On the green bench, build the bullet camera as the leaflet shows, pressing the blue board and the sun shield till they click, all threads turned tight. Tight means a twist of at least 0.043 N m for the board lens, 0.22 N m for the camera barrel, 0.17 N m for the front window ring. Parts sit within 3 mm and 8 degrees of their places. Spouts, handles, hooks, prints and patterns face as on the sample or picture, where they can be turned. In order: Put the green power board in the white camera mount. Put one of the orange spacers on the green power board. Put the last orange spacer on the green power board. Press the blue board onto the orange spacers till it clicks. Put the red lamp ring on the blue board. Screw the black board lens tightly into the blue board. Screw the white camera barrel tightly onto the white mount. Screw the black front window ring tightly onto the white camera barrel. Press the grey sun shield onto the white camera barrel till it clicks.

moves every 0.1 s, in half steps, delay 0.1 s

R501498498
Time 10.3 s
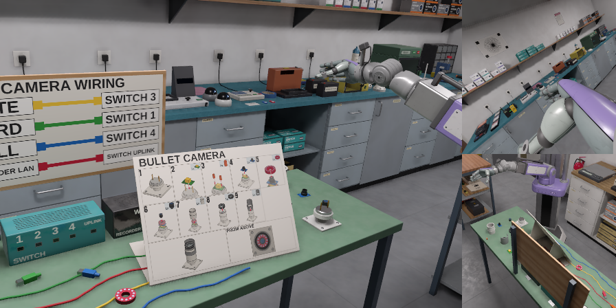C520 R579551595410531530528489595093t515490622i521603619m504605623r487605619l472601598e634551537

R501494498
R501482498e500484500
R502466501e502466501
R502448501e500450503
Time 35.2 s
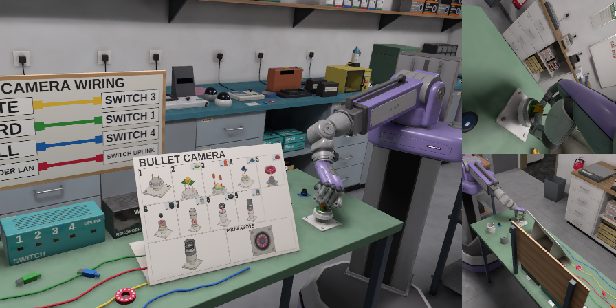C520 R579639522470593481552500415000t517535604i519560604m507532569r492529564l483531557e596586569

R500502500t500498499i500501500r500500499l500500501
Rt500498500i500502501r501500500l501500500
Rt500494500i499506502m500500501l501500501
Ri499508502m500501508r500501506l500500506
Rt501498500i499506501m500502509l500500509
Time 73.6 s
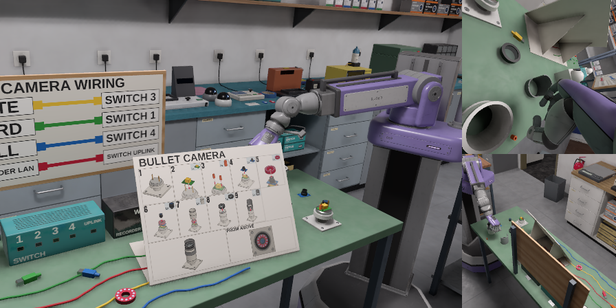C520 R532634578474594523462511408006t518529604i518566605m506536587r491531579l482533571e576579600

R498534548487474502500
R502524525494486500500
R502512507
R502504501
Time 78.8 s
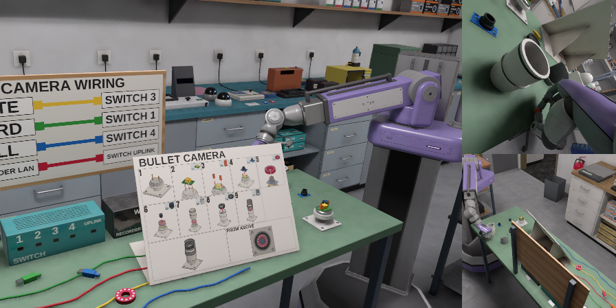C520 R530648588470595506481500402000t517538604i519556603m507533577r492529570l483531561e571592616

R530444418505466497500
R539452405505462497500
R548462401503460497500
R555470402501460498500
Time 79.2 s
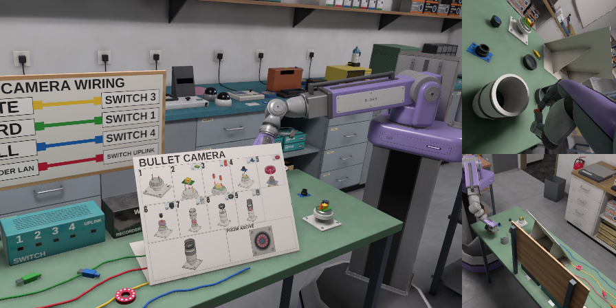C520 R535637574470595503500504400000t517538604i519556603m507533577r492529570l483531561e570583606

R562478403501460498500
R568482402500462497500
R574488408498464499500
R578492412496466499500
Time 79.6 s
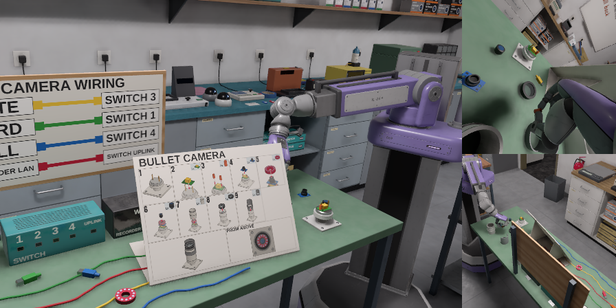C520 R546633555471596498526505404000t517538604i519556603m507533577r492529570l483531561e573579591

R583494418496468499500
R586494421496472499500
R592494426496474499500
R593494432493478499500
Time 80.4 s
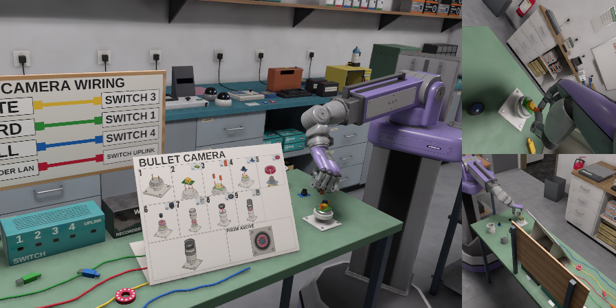C520 R578630526474595484556501417000t517538604i519556603m507533577r492529570l483531561e592578570

R511508493498498499500t501502499m500500499r500500497
hold
hold
hold
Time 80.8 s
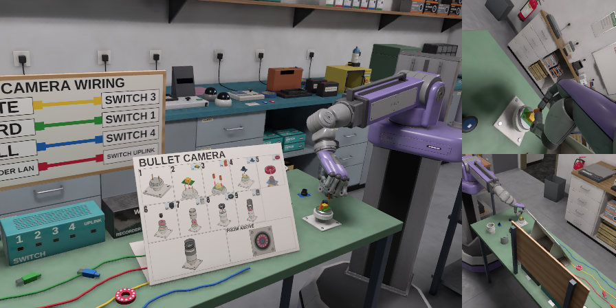C520 R582632524475595482558500419000t518537604i519556603m507533576r492529569l483530561e595579568

hold
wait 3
R499502502
R499504502
hold
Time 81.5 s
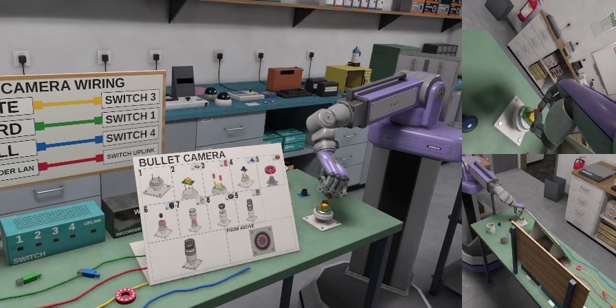C520 R582632524475595482558500419000t518537604i519556603m507533576r492529569l483530561e594579568

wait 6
R500500503
R500502503
hold
R500502500
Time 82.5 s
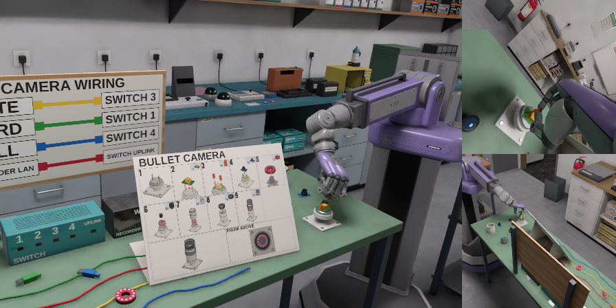C520 R582633524475595482558500419000t518537604i519556603m507533576r492529569l483530561e594580569

R500502500
R500504500
hold
R502504501
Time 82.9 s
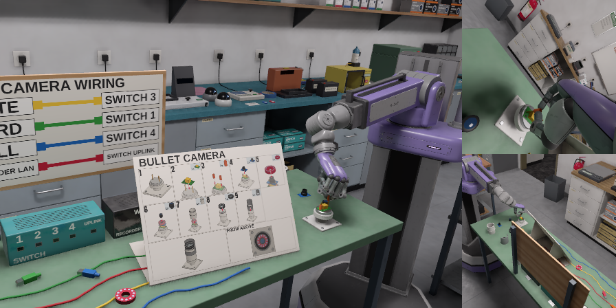C520 R582633524475595482558500419000t518537604i519556603m507533576r492529569l483530561e594580568

hold
hold
hold
R499498502
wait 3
R502508501
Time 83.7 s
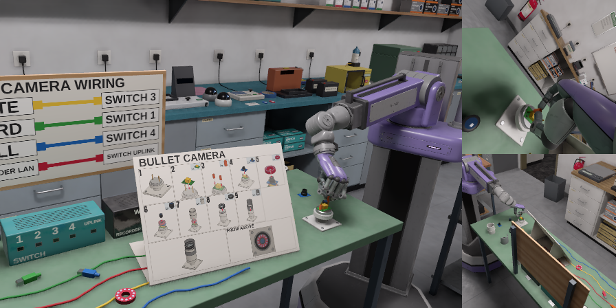C520 R582634524475595482558500419000t518537604i519556603m507533576r492529569l483530561e594581568

R502518501
R500522500
R499516502
R499508502
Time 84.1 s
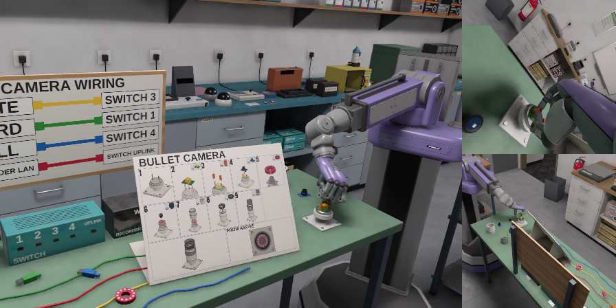C520 R582637524476595482558500419000t518537604i519556603m507533576r492529569l483530561e594583568

hold
hold
Rt500501500i501497498r500500498l500501500
Ri500499499r500500499l500501500
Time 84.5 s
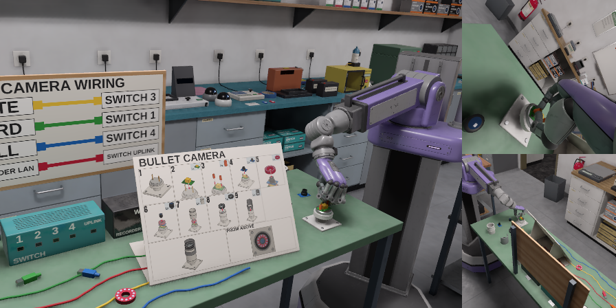C520 R582637524475595482558500419000t518538603i519556603m507533576r492529569l483531561e594584568

R500502500t500499500i500501500r500500501l500500501
Rr500500501l500499501
Rt500498500
Ri500501500r500500499
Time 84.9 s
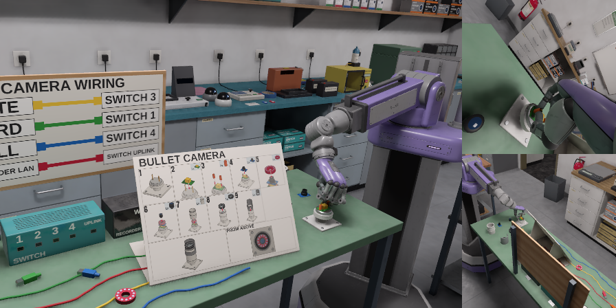C520 R582638524475595482558500419000t517537603i519558604m507533576r492529570l483530561e594584568

Rt500496502i499503501
Rt500493503i498507501m500501503r500500502l500501502
Rt501492503i499506501r499501503l500501505
Rt501494501i500503500m500501503r499500504l500501506
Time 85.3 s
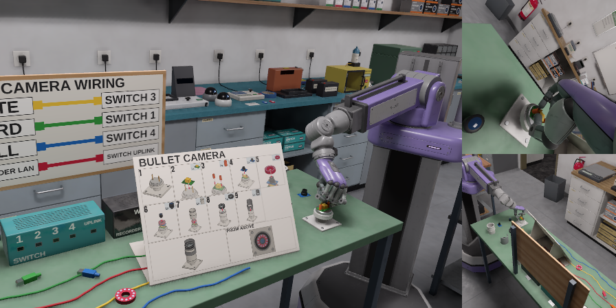C520 R582638524475595482558500419001t517532605i518563605m507533577r492529571l482531562e594584568

Rt500500499m500501503r500501503l500501506
Rt500503499m500501503r500501503l500501505
Rm500501503r500501503l500501502
Rm500501503l500501502
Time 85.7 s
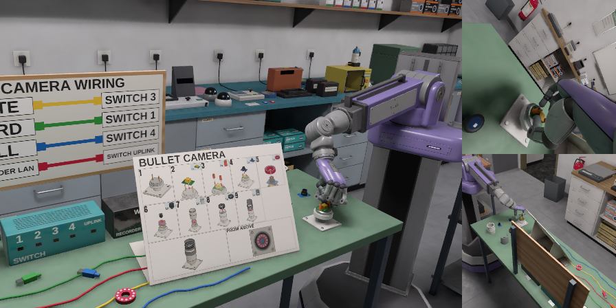C520 R582638524475595482558500419004t518531605i518564605m507535581r492531576l482531569e594584568

Rm500501503l500501502
Rm500501503
R500490503t500496500i499504501m500501503
R500476503t499492500i498507501
R497464513
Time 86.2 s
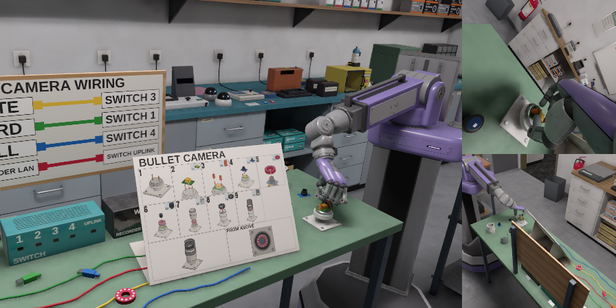C520 R582637524475595482558500419006t518530604i518566605m507536586r492531578l482532570e594584568

R491458532500502497500i500503500
R483470559501506493500i500501500
R477492586503510490500
R472514600506510487500
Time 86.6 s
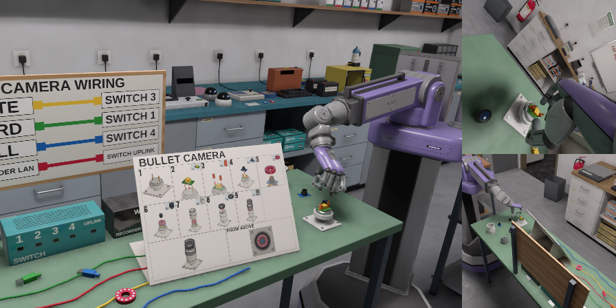C520 R580631532478596483556499417014t517524604i517571605m507536586r492531578l482532570e593578573

R471524604509510484500
R470526603513510482500
R471530602515510479500
R473530593515510479500
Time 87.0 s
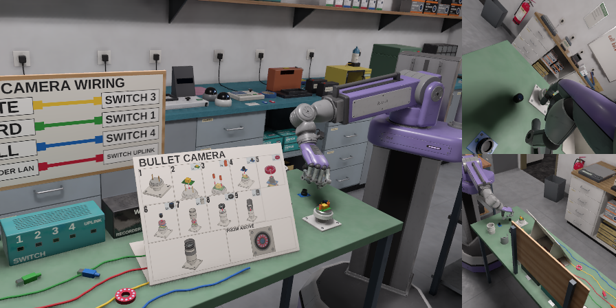C520 R575635551487599490550497414014t517524604i517571605m507536586r492531578l482532570e587581588

R476530580517508480500
R482528558513506485500
R489524535511504491500
R495516515
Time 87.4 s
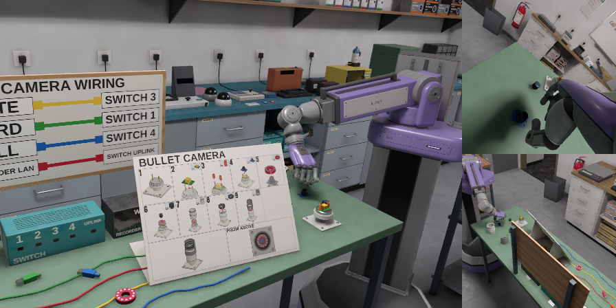C520 R571641566499600498546499411014t517524604i517571605m507536586r492531578l482532570e579585597

hold
hold
hold
hold
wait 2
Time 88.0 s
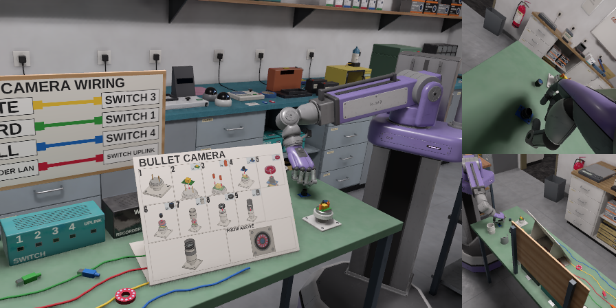C520 R571642567500600500545500411014t517524604i517571605m507536586r492531578l482532570e578587598

hold
R509508505
R515518507
R516532509
R510540506
R505536504
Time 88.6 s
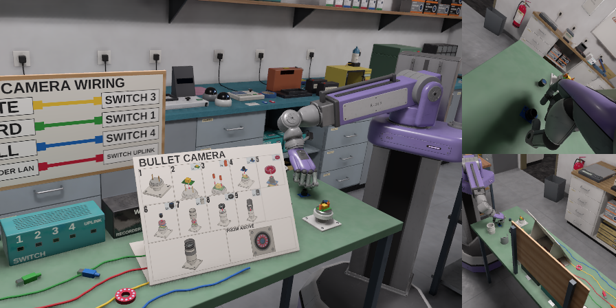C520 R573645568499600500545500411014t517524604i517571605m507536586r492531578l482532570e580589598

R502526501
R500512500
hold
hold
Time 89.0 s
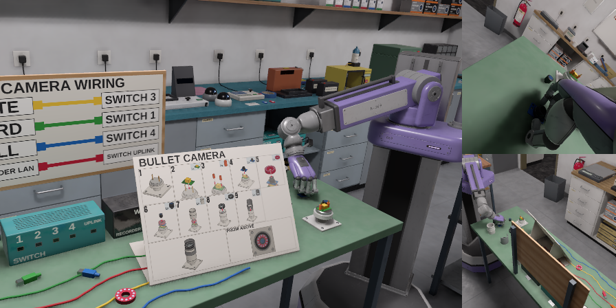C520 R574651568500600500545500411014t517524604i517571605m507536586r492531578l482532570e580594599

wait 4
Rt500504500i500496500
Rt501505500i501495500
R501498498i501495499
Rt501503499i501495499
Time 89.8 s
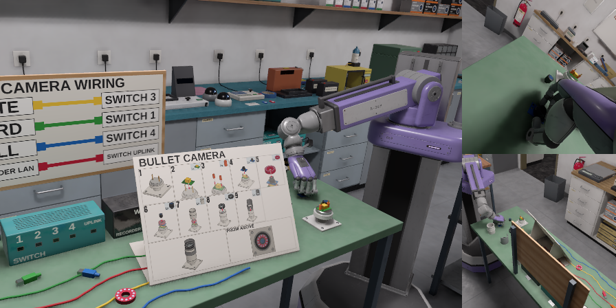C520 R574651568500600500545500411009t517528604i518567605m507536586r492531578l482532570e581594599

Ri500495499
Rt499502500i500495500
Rt499499500i500499500
Rt500502498i501498498m500499498r500500497l501500498
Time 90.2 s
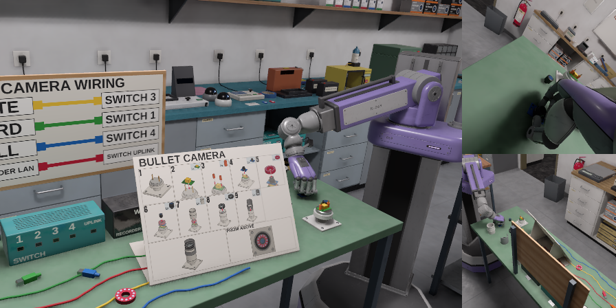C520 R574651568500600500545500411005t517529604i518563605m507536586r492531578l482532570e581594598

Rt501503498i501497498m500498496r500499496l502499496
Rt501505499i501496498m500498496r500499496
Rm500498496r500499496l501499496
Rt500503499m500498496r500499496l501499496
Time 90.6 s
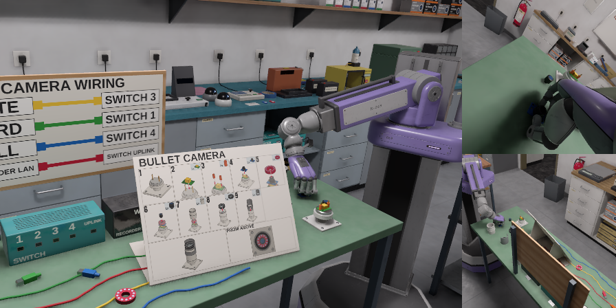C520 R574651568500600500545500411003t518530604i519563605m507534582r492530575l483531566e581594598

Ri500495498m500499496r500499496l501499496
Rm500499496r500499496l501500497
Rm500499496r500499496l501500497
R500498500
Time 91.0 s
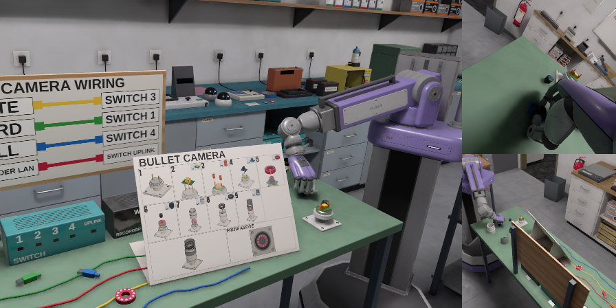C520 R574651568500600500545500411002t518531604i518563605m507533577r492529570l483530561e581594598

R500486500m500500497r500500496
R501470496
R502456473498498499500
R501450446
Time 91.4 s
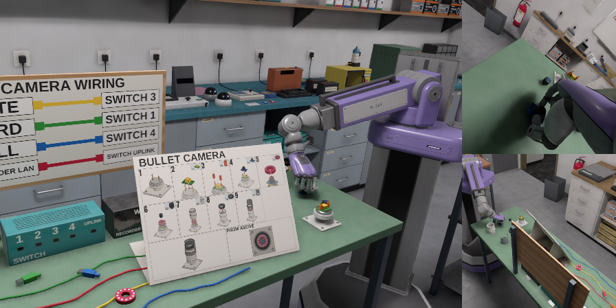C520 R574647567500600500545500411001t518531605i518563605m507532574r492529567l483530559e581592598

R504450419500496500500
R505452405500494500500
R507454396500494500500
R509456397
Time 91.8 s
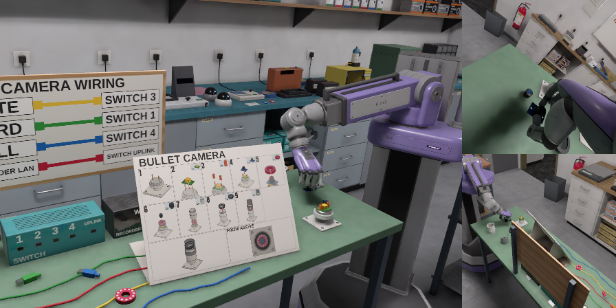C520 R574638552500600500548500412002t518531605i518563605m507533574r492529567l483530559e580584587

R515458397500498500500
R520464399
R523478409497496500500
R522492424497496500500
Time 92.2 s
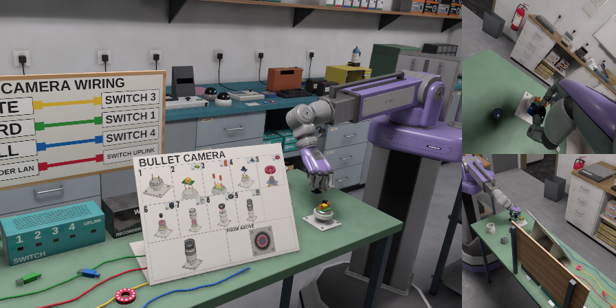C520 R577631532500600501550501413002t518531605i518563605m507533574r492529567l483530559e580578569

R516504451497496500500
R509508474
R503508490498498499500
hold
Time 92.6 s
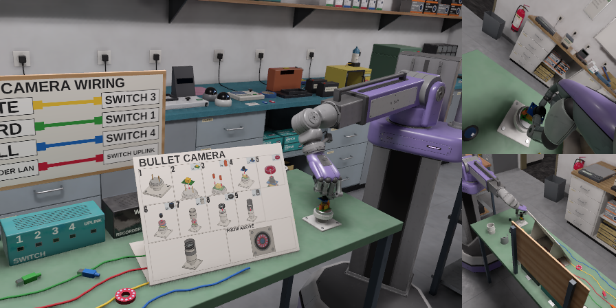C520 R580631523500600501552501414002t518531605i518563605m507533574r492529567l483530559e582578560

hold
hold
R499498502
Rt499503497m500500499r499500498l500501500
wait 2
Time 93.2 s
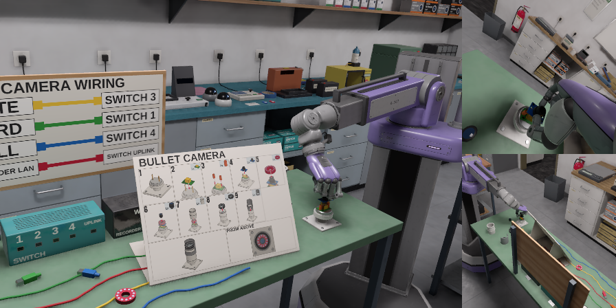C520 R580632522500600500552500415001t518531604i518563605m507533574r492529567l483531559e582579559

hold
hold
R500498503
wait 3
R500500503499494502500
R500502503500490503500
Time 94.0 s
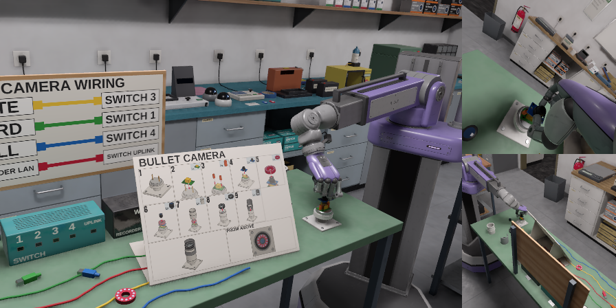C520 R580632523500600500552500415001t518531604i518563605m507533573r492529566l483531558e582579559

R500504503500486503500
R502504501502486501500
R502502501502490501500
hold
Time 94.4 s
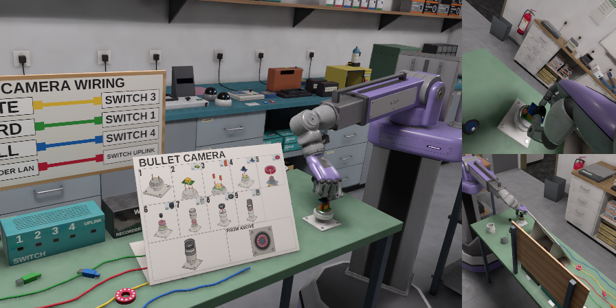C520 R580633523499600500559501419001t518531604i518563605m507533573r492529566l483531558e581579558

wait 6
R502500501
hold
hold
R500502500
R500504500
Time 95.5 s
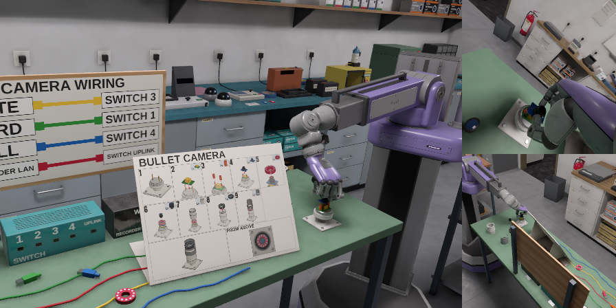C520 R580633523498600501560502420001t518531604i518563605m507533573r492529566l483531558e581579558

R502504501
R502504501
hold
hold
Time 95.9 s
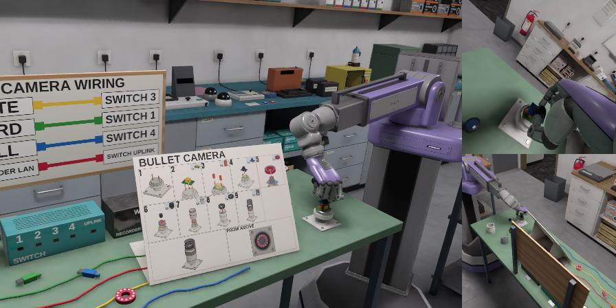C520 R580634523498600501560502420001t518531604i518563605m507533573r492529566l483531558e581580558

hold
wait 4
R499504502t499504497i501494498m500500499r500501497l501500500
R499512502m500500498r500500497
R502516501i501494497m500500498l501500499
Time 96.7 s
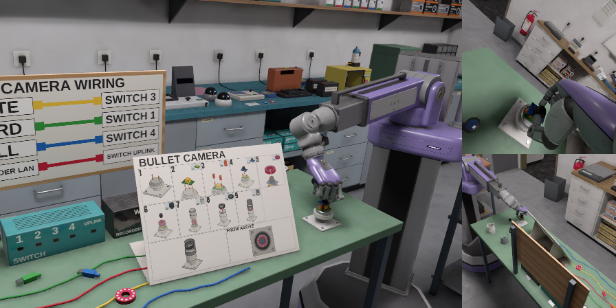C520 R580634523498600501560502420001t518531604i518563605m507533573r492529566l483531558e581580558

R502516501m500500498
R500520500
R500522500
hold
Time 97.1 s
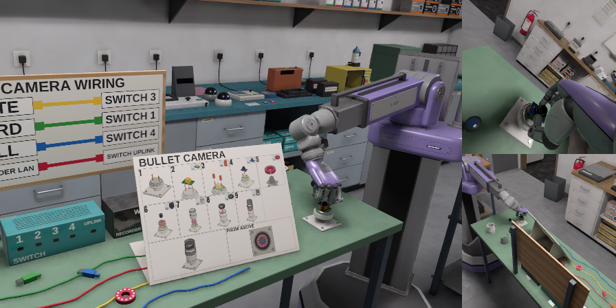C520 R580636523498600501560502420001t517531603i518563604m507533570r492529565l483531557e580582558

R500518500502498501500
hold
hold
R500522500
